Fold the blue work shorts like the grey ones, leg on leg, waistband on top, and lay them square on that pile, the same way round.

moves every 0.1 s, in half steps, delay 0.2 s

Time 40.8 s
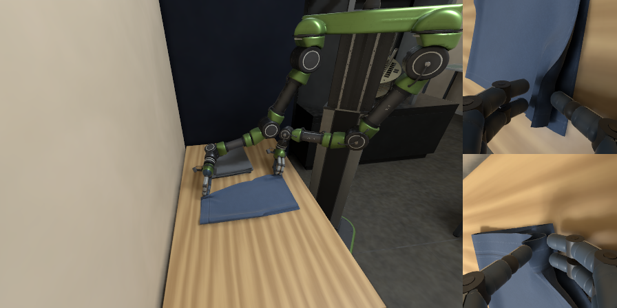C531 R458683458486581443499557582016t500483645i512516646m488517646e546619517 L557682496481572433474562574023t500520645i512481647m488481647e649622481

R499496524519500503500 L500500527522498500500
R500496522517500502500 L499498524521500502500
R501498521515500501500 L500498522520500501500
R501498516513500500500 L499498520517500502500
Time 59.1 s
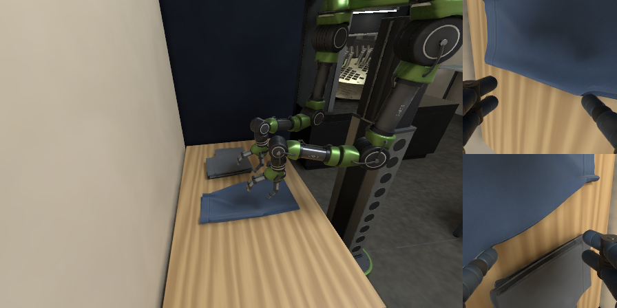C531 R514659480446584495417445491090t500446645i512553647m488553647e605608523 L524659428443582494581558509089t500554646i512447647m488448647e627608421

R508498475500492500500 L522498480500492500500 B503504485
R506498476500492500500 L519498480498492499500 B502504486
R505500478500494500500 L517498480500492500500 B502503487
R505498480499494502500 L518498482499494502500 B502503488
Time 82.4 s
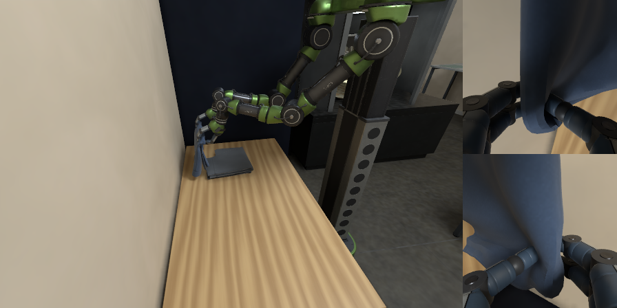C531 R442629550421559484442419488006t500491642i512513646m488513646e562594563 L452629502421559484558581511005t500509641i512486646m488487645e568585479

L504498497
hold
hold
hold
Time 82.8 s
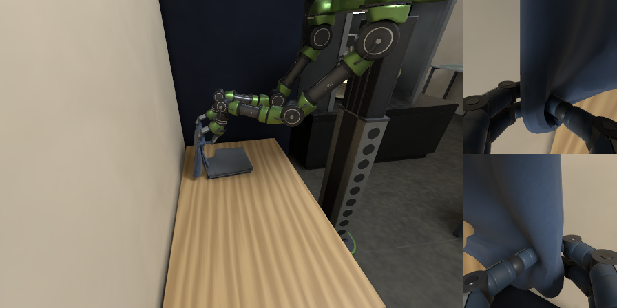C531 R442631550421559484442419488006t500491642i512513646m488513646e563594563 L452631502421559484558581511005t500509641i512486646m488487645e568586478

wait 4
R507506499 L507508499
R511518501 L511518501
R517526502 L517526502
R521526504 L521526502
R525524504 L526524502
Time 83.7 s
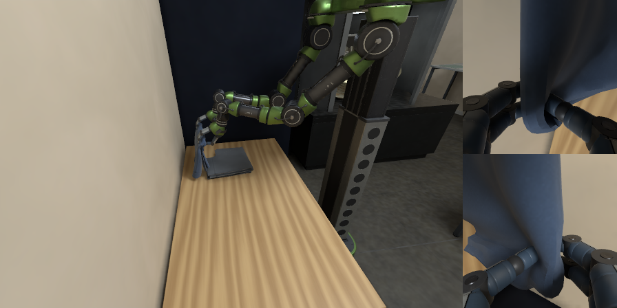C531 R443633550421559484442419488006t500491642i512513646m488513646e563594563 L453633502421559484558581511005t500509641i512486646m488487645e568586478

R529520504 L529520504
R533516506 L534518504
R538514506 L538516506
R541512507 L542512506
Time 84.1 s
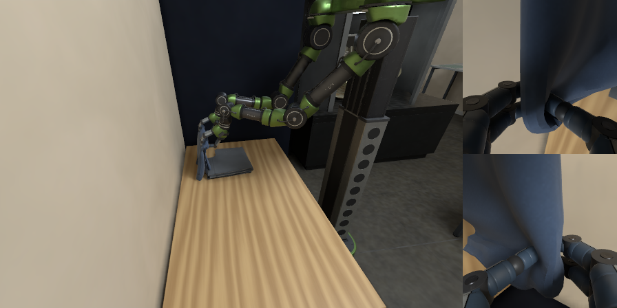C531 R447637551421559484442419488006t500491642i512513646m488513646e567596563 L457637503421559484558581511005t500509641i512486646m488487645e571588478

R544510507 L544510507
R546508507 L546508506
R546508507 L546508506
R544506507 L544506507
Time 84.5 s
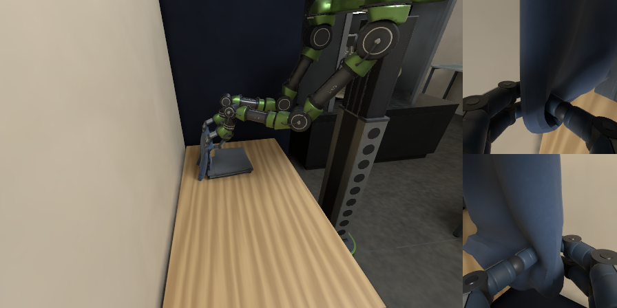C531 R453639552421559484442419488006t500491642i512513646m488513646e573599564 L463639504421559484558581511005t500509641i512486646m488487645e576592477

R541506507 L542506506
R539506507 L539506507
R538506506 L538506506
R538506506 L536506505
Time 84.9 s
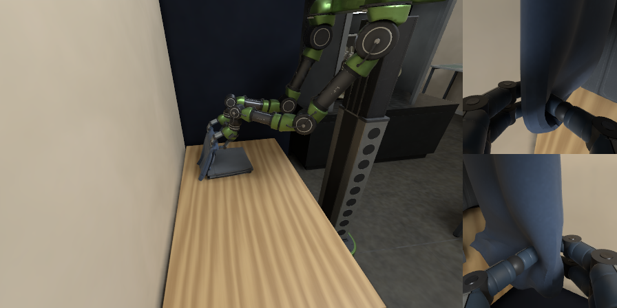C531 R460641554421559484442419488006t500491642i512513646m488513646e580602565 L470641506421559484558581511005t500509641i512486646m488487645e582595476

R536506505 L536506505
R535506506 L534506504
R531506505 L532506503
R523504503 L523502503
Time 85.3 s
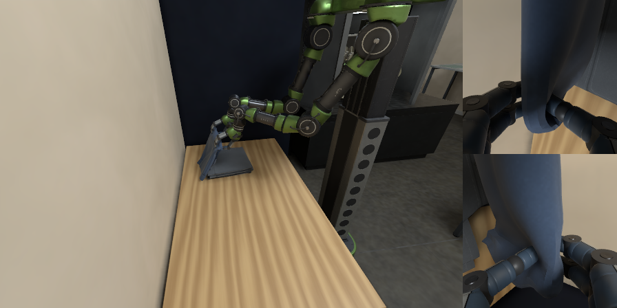C531 R465642555421559484442419488006t500491642i512513646m488513646e585604565 L475642507421559484558581511005t500509641i512487646m488487645e587598476

R513500502
R506498501 L507500499
hold
hold
